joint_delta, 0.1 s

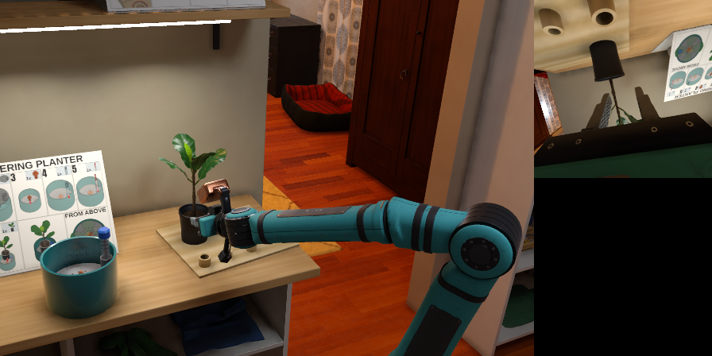R joints -11 -19 129 -83 26 93, 632 17 998, 90 -26 -35, 28 96 0, 42. Camera -365 990 1779, 57 -71 -42, -77 -64 4

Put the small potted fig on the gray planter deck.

R555522530173484804500
